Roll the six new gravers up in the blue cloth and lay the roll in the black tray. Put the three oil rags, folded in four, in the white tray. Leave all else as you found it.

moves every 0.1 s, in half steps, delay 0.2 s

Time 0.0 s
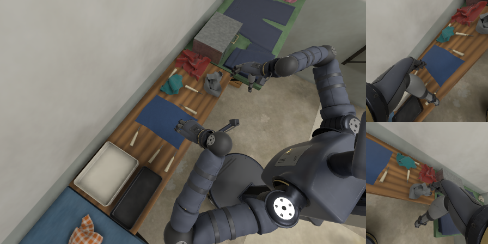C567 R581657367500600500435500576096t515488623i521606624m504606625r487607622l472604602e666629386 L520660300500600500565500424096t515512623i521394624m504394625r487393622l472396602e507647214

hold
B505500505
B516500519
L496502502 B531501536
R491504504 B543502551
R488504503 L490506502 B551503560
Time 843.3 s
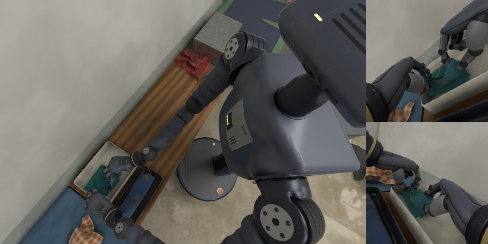C567 R430703259451578460416445496011t514534624i524559625m506560625r490541565l479539560e525668341 L418703242453584527570554454010t515466624i524441625m507441625r490460566l478461559e524647185

R504498498t500496500i500505500m500504500 Lt500504500i500495500m500495500
R504498498 L501498497
R506496498t500496500i500504500m500505500 L505496496t500504500i500496500m500496500
R510494493 L512494493
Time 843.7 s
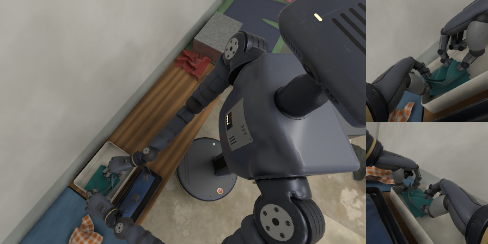C567 R431703259451578460416445496018t515530624i524563625m506563625r490541565l479539560e526669341 L418703241453584527570554454018t515470624i524437625m507436625r490460566l479461560e524647185

R514490492t500496500i500504500m500504500 L516490491t500504500i500496500m500497500
R516484491 L516484491
R514478492t500497500i500503500m500503500 L514480492t500503500i500497500m500497500
R512474493 L513474494
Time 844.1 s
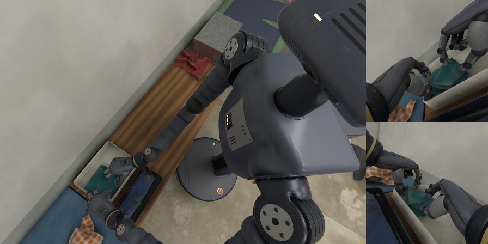C567 R433701258451578460416445496026t515527624i524567625m506568625r490541565l479539560e527669341 L421701240453584527570554454026t515473624i524433625m507433625r490460566l479461560e526645181

R510468493t500497500i500502500m500502500 L508468494t500503500i500498500m500497500
R508464494 L508462494
R508456494t500497500i500503500m500502500e499500503 L508454494t500503500i500498500m500498500
R510448493e498498501 L511450495i500498500
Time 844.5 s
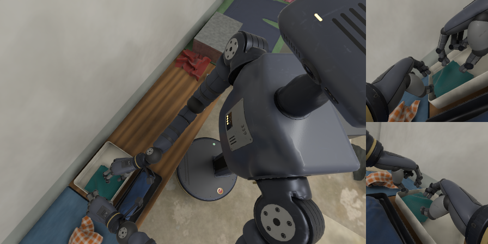C567 R436695256451578460416445496032t515524624i524570625m506570625r490541565l479539560e527669342 L423695238452584527570555454032t515476624i524430625m507430625r490460566l479461560e526638175

R512442493t500498500i500502500m500502500e494498502 L513442494t500502500i500497500m500498500e488432466
R512434493m500502500e490496502 L512434493i500498500
R510436493t500498500i500502500m500502500e488496498 L511438491t500502500i500498500m500498500
R508448494 L510450493
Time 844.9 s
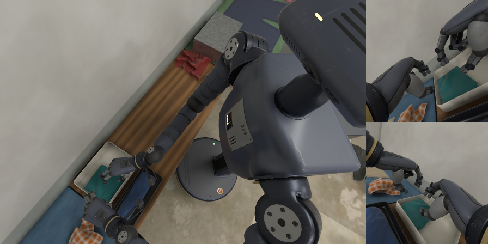C567 R438683255451578460416445496036t515521624i524573625m506572625r490541565l479539560e526669342 L426682237452584527570555454036t515479624i524427625m507428625r490460566l479461560e524623167

R507468495m500501500 L506468498
R504486498 L502486499
hold
hold
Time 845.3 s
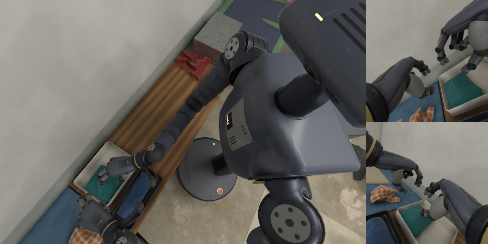C567 R440674254451578460416445496040t514520624i524574625m506574625r490541565l479539560e524668342 L427673236452584527570555454039t515480624i524426625m507426625r490460566l479461560e523616164

hold
R500500500
B500500499
B497500493
B492500481
L502498504 B487500467
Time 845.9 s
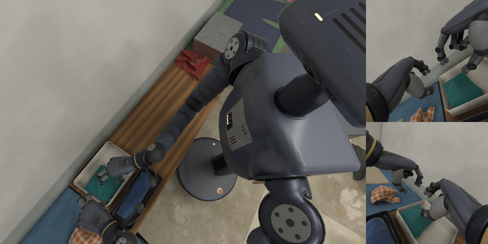C567 R440674254451578460416445496040t514520624i524574625m506574625r490541565l479539560e525668342 L427673236453584527570554454039t515480624i524426625m507426625r490460566l479461560e523616164

R502498506 B482501455
R502498506 B477501445
L502498504 B474502437
B472502431
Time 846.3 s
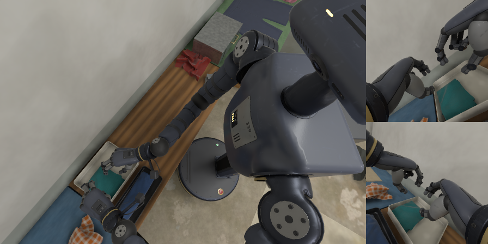C567 R443674269447578466416445506040t514520624i524574625m506574625r490541565l479539560e540668348 L429673253456584532565554446039t515480624i524426625m507426625r490460566l479461560e515616172

B470502428
R501500502 L500500500 B469502427
B470502428
B472502432
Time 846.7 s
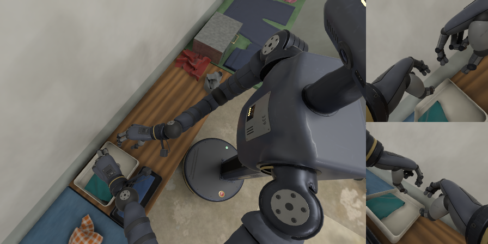C567 R454674298441578478420445523040t514520624i524574625m506574625r490541565l479539560e567668354 L437673285464584541552554434039t515480624i524426625m507426625r490460566l479461560e503616188

R499500498 B474502439
B478501448
B482501459
R497500497 L498500496 B487501470
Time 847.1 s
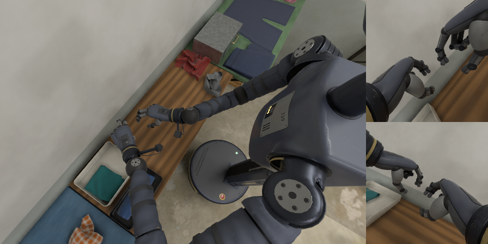C567 R471674322438578490426445539040t514520624i524574625m506574625r490541565l479539560e591668354 L451673313473584547537554425039t515480624i524426625m507426625r490460566l479461560e496616203

B493501483
R497500497 L497502497
hold
hold
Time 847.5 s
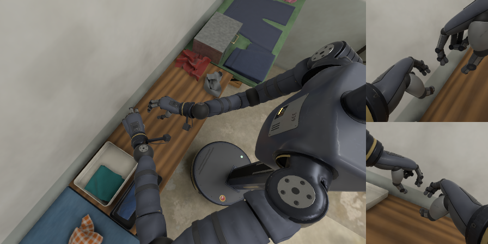C567 R478673330437577495429445545040t514520624i524574625m506574625r490541565l479539560e598668353 L458673322476584549531555422039t515480624i524426625m507426625r490460566l479461560e495616208

hold
hold
hold
hold
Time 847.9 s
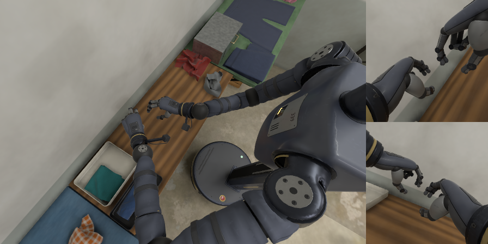C567 R478673329437578495429445545040t514520624i524574625m506574625r490541565l479539560e598668353 L457673321477584549531554422039t515480624i524426625m507426625r490460566l479461560e495616208

L500500500
hold
hold
B500500500
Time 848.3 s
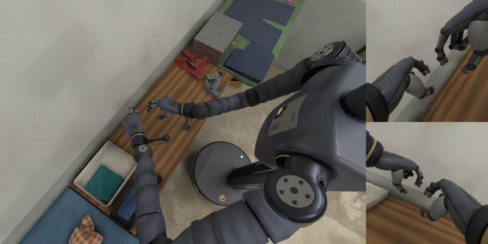C567 R478673329437578495429445545040t514520624i524574625m506574625r490541565l479539560e598668353 L457673321477584549531554422039t515480624i524426625m507426625r490460566l479461560e495616208

R500498504501500502500
R500494511502500506500
R499488518502502510500e504498520
R499482524502502514500e504494531
R501478532503500518500e508492540
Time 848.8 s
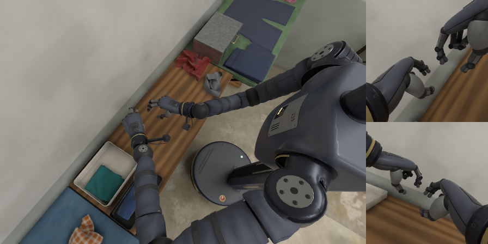C567 R478672331435576496431443544040t514520624i524574625m506574625r490541565l479539560e598668355 L457673321477584549531554422039t515480624i524426625m507426625r490460566l479461560e495616208

R502474536505498522500e513492545
R505468537507496525500e515490550
R509464535507492527500e518484558
R513464536507488527500e521480565
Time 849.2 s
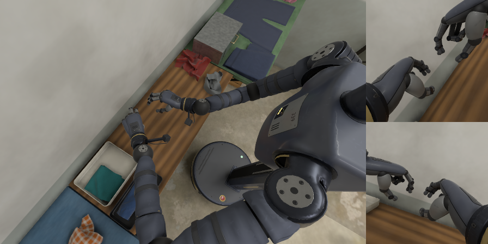C567 R477667338424565498440432542040t514520624i524574625m506574625r490541565l479539560e601666365 L457673321477584549531554422039t515480624i524426625m507426625r490460566l479461560e495616208

R519464533509482527500e523474569
R525468528508478525500e526468571
R530476524508474518500e530462574
R537486521509468511500e534458575
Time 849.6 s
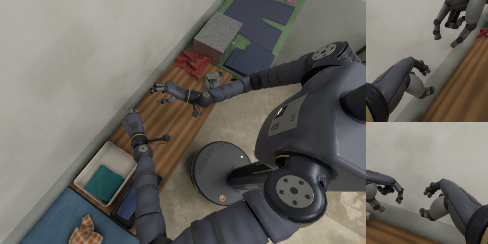C567 R480658345413548493452418531040t514520624i524574625m506574625r490541565l479539560e606660380 L457673321477584549531554422039t515480624i524426625m507426625r490460566l479461560e495616208

R544496522511466504500e540452572
R552510525512466497500e543444571
R558522529512468488500e546438567
R562532539510472478500e550436561
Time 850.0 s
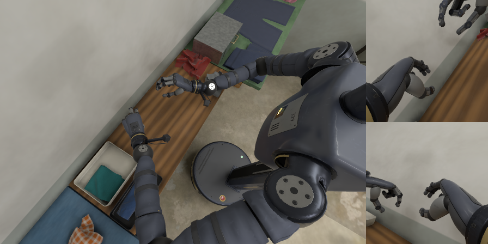C567 R489656350414544476452413513040t515520624i524574625m506574625r490541565l479539560e614649397 L457673321477584549531554422039t515480624i524426625m507426625r490460566l479461560e495616208

R567542550511476469500e552432556
R572548563511484465500e554428551
R577550574511492460500e558426543
R579546584512500456500e558426534
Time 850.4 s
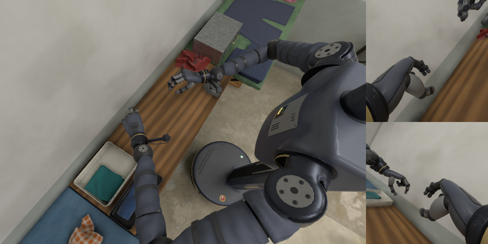C567 R504665359429561465436423494040t515520624i524574625m506574625r490541565l479539560e626635409 L457673321477584549531554422039t515480624i524426625m507426625r490460566l479461560e495616208

R581542593512510456500
R582538600511516460500e556430519
R581530602510522463500e550428515
R580520605510528467500e553434508
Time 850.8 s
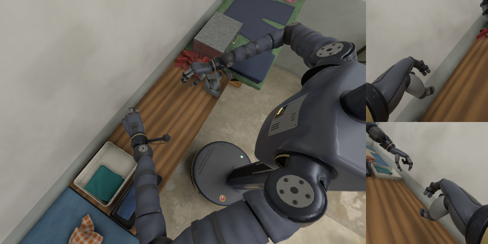C567 R523676380452583473415448491040t515520624i524574625m506574625r490541565l479539560e640619415 L458673321477584549531554422039t515480624i524426625m507426625r490460566l479461560e495616208

R578512601512532471500e552444499
R574504597511532476500e546450496
R570498587509532481500e541454493
R564494577509530485500e540458492
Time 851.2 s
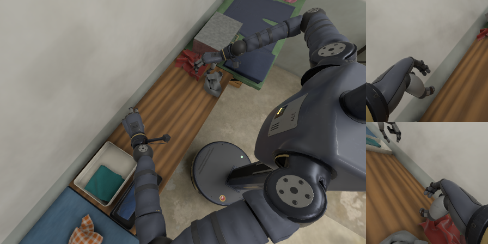C567 R541680404469595490405470508040t515520624i524574625m506574625r490541565l479539560e651606416 L457673322477584549531554422039t515480624i524426625m507426625r490460566l479461560e495616208

R554490566509526490500
R545490555508524492500
R539490544507520495500
R529492531505514496500
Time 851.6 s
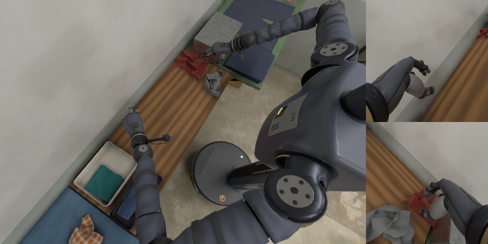C567 R555679421478597502406478527040t515520624i524574625m506574625r490541565l479539560e659598414 L458673322477584549531554422039t515480624i524426625m507426625r490460566l479461560e495616208

R517494519503508497500
R508496509502504499500
hold
hold
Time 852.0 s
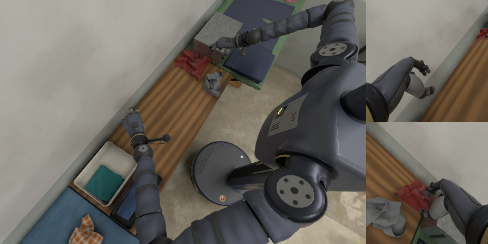C567 R560677427481598507409479535040t515520624i524574625m506574625r490541565l479539560e662596413 L458673321477584549531554422039t515480624i524426625m507426625r490460566l479461560e495616208

hold
R497500499
R496500500 L501500502 B500500498
R495500498 L502500506 B500500496
R495500498500498500500 L502500510500502500500 B500500493
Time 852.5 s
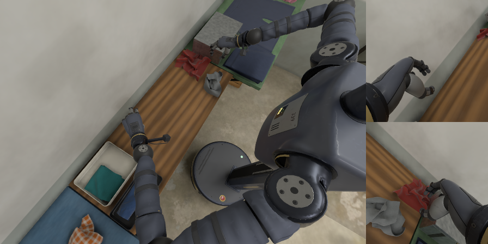C567 R560677427480598507409479535040t515520624i524574625m506574625r490541565l479539560e662596413 L458673322477584549531554422039t515480624i524426625m507426625r490460566l479461560e495616208

R493500499 L502500510 B500500491
R488500498500498500500 L504500509500502500500 B500500489
R484500494500496500500 L504500509500502500500 B500500487
R479500492500496500500 L504500509500502500500 B500500485
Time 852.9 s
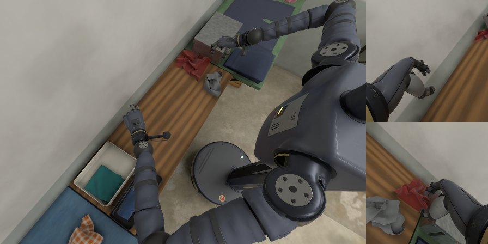C567 R562677428481598508409479536040t515520624i524574625m506574625r490541565l479539560e664597412 L459673327478584550529554421039t515480624i524426625m507426625r490460566l479461560e493616212

R475500491500496500500 L504500509500502500500 B500500483
R470500491500494500500 L501498508500502500500 B500500482
R467500490500492500500 L501498508 B500500481
R465500489500494500500 L502500506 B500500480
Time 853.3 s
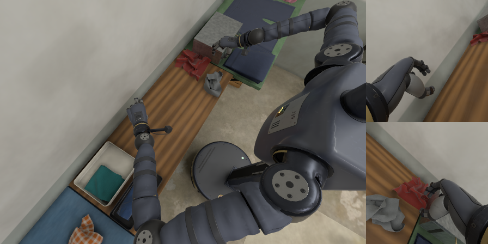C567 R564677429481598508410479538040t515520624i524574625m506574625r490541565l479539560e667600410 L462673336482584551524554420039t515480624i524426625m507426625r490460566l479461560e489616220

R462498488500494500500e471512513 L502500504 B500500479
R460498487500492500500e467510514 L502500504500502500500 B500500478
R458500488500490500500 L502500504 B500500477
R457502486500490500500 L503500503 B500500477
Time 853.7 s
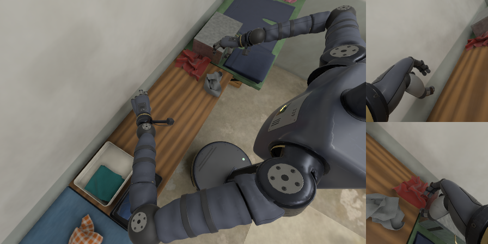C567 R565677429481598508410479538040t515520624i524574625m506574625r490541565l479539560e669603409 L466673347485584552518554418039t515480624i524426625m507426625r490460566l479461560e485616229

R456500484500492500500 L502500504 B500500477
R454498485500492500500 L501500502 B500500477
R453498487501492502500 B500500477
R455500487501490502500 B500500478
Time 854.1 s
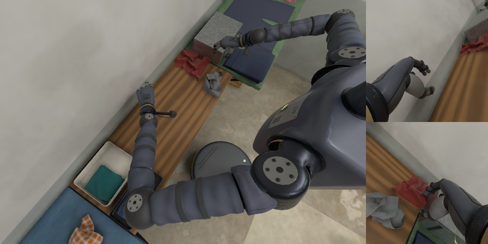C567 R565677429481598508410480539040t515520624i524574625m506574625r490541565l479539560e671606408 L472673358489584553512554417039t515480624i524426625m507426625r490460566l479461560e481616239

R454500485500490500500 B500500478
R454500485500492500500 L499500498 B500500479
R457500486500492500500 L498500496 B500500480
R458498488500492500500 L498500494 B500500482
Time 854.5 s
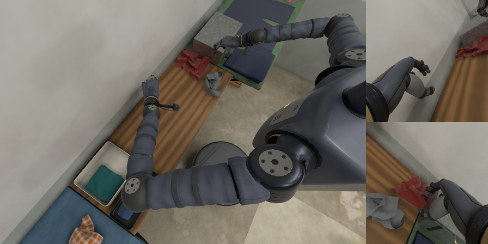C567 R565677429481598508410479538040t515520624i524574625m506574625r490541565l479539560e672609407 L477673367493584554506554416039t515480624i524426625m507426625r490460566l479461560e479616248

R460498487500492500500 L498498494 B500500483
R462500488500492500500e468504512 L496498495500498500500 B500500484
R467500490500494500500e470502511 L496500495 B500500486
R469498489500494500500e473502509 L495500493500498500500 B500500488
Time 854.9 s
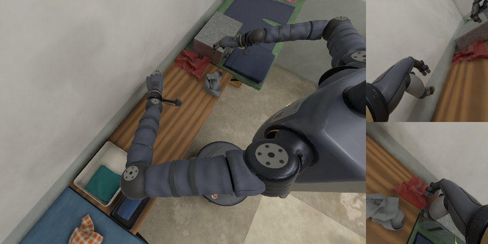C567 R564677429481598508410479538040t515520624i524574625m506574625r490541565l479539560e671611406 L482673373496584554501554416039t515480624i524426625m507426625r490460566l479461560e477616254

R472498490500494500500e477502508 L494500492 B500500490
R475500491e479504507 L493500490500498500500 B500500492
R480500493500496500500 L493500490 B500500495
R484500494 L494500492500498500500 B500500497
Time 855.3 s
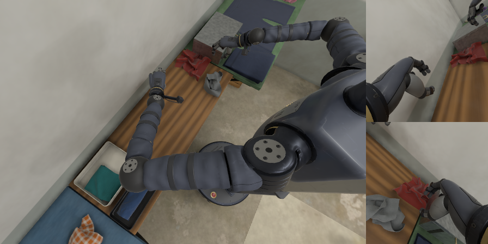C567 R563677428481598507409480537040t515520624i524574625m506574625r490541565l479539560e670611406 L484673376497584554499554416039t515480624i524426625m507426625r490460566l479461560e476616256

R488498497501498502500 L495500493
R490500498 L497500493500498500500
R493500499500498500500 L497500493
R495500498 L498500494
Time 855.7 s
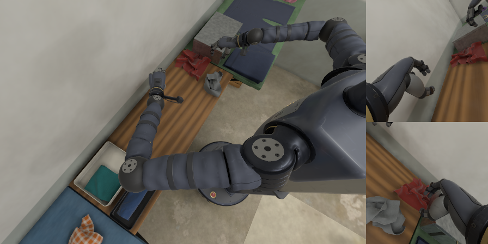C567 R561677428480598507409479536040t515520624i524574625m506574625r490541565l479539560e668612406 L483673376497584554500554416039t515480624i524426625m507426625r490460566l479461560e476616256

hold
hold
hold
R498504496498502494500t500499500i500501500m500501500 L516500497502498499500t500501500i500499500m500499500
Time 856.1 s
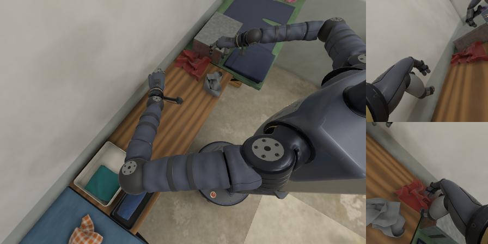C567 R559677427480598507409479535040t515520624i524574625m506574625r490541565l479539560e667612406 L483673375496584554500554416039t515480624i524426625m507426625r490460566l479461560e476616255

R496508495495504489500t500498500m500502500 L533502497504496498500t500502500i500498500m500498500
R491510493494506485500i500501500 L546504496504494500500
R490512491492508482500i500502500 L557506495504492500500t500502500i500498500m500498500
R490514491491510480500m500501500 L565510494506492498500
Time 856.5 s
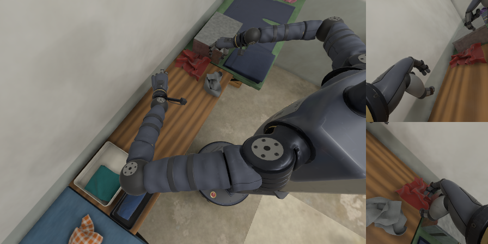C567 R559679426488599504409487538043t514518624i524575625m506576625r490541565l479539560e664612407 L489673374495583556503556417042t515482624i524424625m507424625r490460566l479461560e477618254

R490516491491510478500t501498501m500501500 L571510493506490498500t501502500m500498500
R489520489488510477500m500501500 L576512494506490499500i500499500e513534516
R488520492487512475500t500498500i500501500m500502500 L578514495506490499500t500502500i500498500e516538522
R486520493486512473500t500499500m500501500 L579514497506488499500e521546524
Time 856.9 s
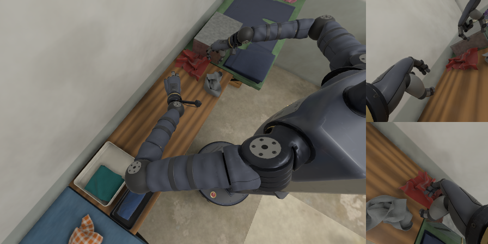C567 R557683424505600497411505545046t515516624i524577625m506577625r490541565l479539560e654612409 L505676373492580559510560420046t515483624i524423625m507422625r490460566l479461560e479624256

R488522492486510473500t500499500i500502500m500502500 L576516496506488499500t500502500i500498500m499498500e526550526
R489522494485510476500t500499500m500501500 L573516497507488501500e530552529
R489520494486510478500t500499500m500501500 L571516498505488502500
R489520494486510478500 L569520499504488500500
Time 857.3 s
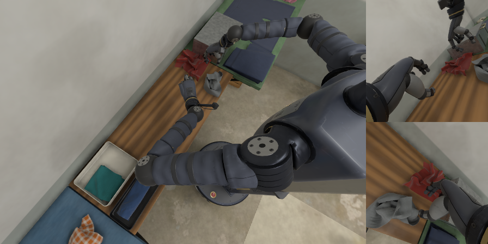C567 R555688422523596485419528551049t515515624i524579625m506579625r490541565l479539560e641613409 L521679372486577562517564425050t515485624i524421625m506421625r490460566l479461560e485635262

R489522496486508478500t500499500i500501500 L570526501504488500500t500501500i500499500
R490524498483508477500 L571532502505486502500e557560537
R488526498483510475500m500501500 L573536503505484502500t500502500i500499500m500499500e565560540
R488526498483510477500 L573540503503484503500
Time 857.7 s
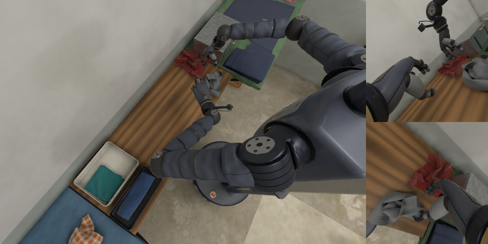C567 R553692420539588472429548552050t515514624i524579625m506579625r490541565l479539560e628615407 L537684372479575563524566429051t515486624i524420625m506420625r490460566l479461560e495648269

R488524498485508480500t500499500i500501500 L573542503503484503500i500499500m500499500
R491518499487506484500 L571540504504486500500
R496514500491504489500 L567538504503486501500t500501500i500499500m500499500
R500514500 L558536503503488503500i500499500e570532527
